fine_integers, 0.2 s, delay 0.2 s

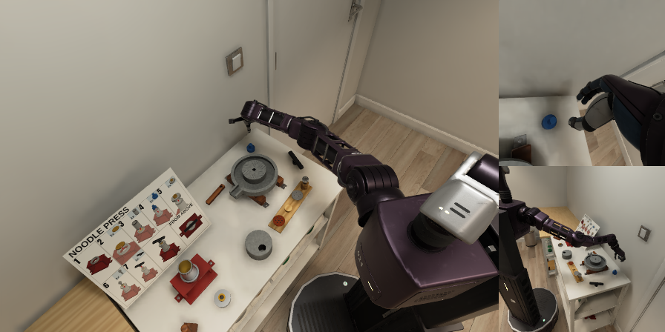R 299 -739 161, 0 0 -100, -5 -100 0, 34, tips 12 16 104, 20 62 106, 6 62 106, -8 34 55, -17 32 50. Base. Camera 371 169 1097, -4 -59 -80, -99 15 -7
29890,-73862,16073,-31398,836,37,3382,1244,1589,10448,1982,6242,10551,564,6220,10563,-798,3374,5546,-1741,3232,4960,0,0,0

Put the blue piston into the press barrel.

29859,-73924,12198,-31401,837,34,3372,1254,1560,10452,1984,6237,10523,562,6235,10567,-799,3374,5546,-1808,3237,4896,-3,-2,-1
